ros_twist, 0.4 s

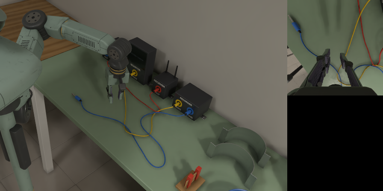R 570 -205 76, 7 6 -100, 72 -69 1, 30. Base. Camera -264 -653 915, 71 27 -65, 45 -89 12

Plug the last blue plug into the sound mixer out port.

twist: {linear: {x: -0.063, y: 0.231, z: -0.011}, angular: {x: -0.01, y: 0.01, z: 0.83}}
gripper: {position: 0.030}
cmd_vel: {linear: {x: 0.000, y: 0.000}, angular: {z: 0.000}}
